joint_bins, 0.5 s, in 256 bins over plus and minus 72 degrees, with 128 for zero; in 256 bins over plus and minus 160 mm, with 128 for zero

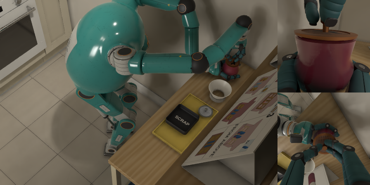R joints 122 43 -75 65 -81 98 -145, 607 -88 121, 0 0 -100, 97 26 0, 6, tips 0 -12 144, 12 10 145, -12 13 146. L joints 137 3 -137 87 -152 80 62, 647 -94 38, 99 -8 -5, -8 -100 -1, 50, tips 0 38 144, 12 -30 145, -12 -29 145. Torso joints 393. Base. Camera 153 -1380 1516, 0 61 -80, 100 3 2

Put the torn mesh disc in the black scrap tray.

134 132 131 128 131 137 120 0 128 129 128 128 128 128 128 127 128 128 128 128 128 128 128 128 72 128 128 128 128 128 128 128 128 128 128 128 128 128
